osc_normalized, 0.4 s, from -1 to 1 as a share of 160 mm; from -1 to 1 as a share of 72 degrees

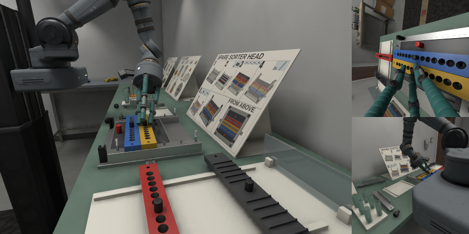R 399 -333 73, -19 -69 -70, -75 56 -35, 27. Base. Camera 370 -892 248, 22 93 -30, 97 -23 -2

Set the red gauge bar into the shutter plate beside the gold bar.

[0.014, -0.280, 0.206, 0.016, -0.001, 0.134, 0.50, 0.000, 0.000, 0.000]
